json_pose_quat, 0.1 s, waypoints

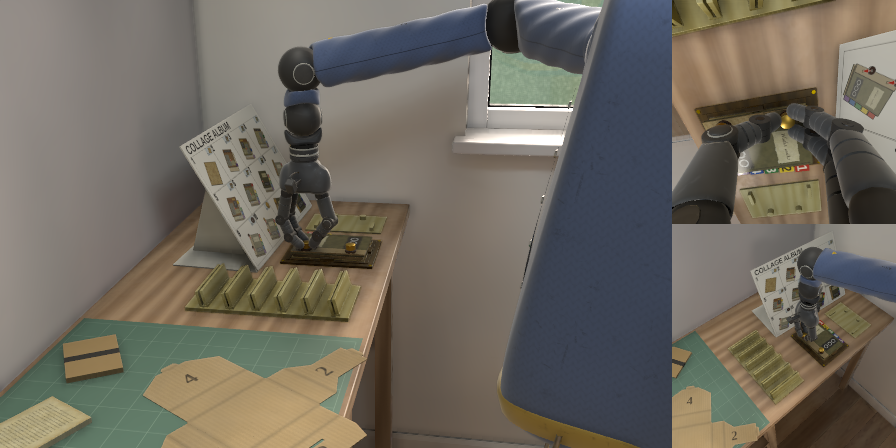R 798 -402 49, 0 -1 -100, 99 14 0, 7, tips 0 -15 176, 15 13 177, -15 16 178. Base. Camera -86 861 654, 51 -79 -35, -85 -53 -2
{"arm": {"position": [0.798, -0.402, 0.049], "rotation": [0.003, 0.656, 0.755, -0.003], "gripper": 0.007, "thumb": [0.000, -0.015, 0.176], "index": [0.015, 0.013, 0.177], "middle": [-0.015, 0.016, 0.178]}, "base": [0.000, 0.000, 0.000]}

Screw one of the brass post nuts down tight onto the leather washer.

{"arm": {"position": [0.798, -0.400, 0.048], "rotation": [0.003, 0.797, 0.604, 0.000], "gripper": 0.000, "thumb": [0.000, -0.008, 0.173], "index": [0.015, 0.009, 0.176], "middle": [-0.015, 0.010, 0.176]}}
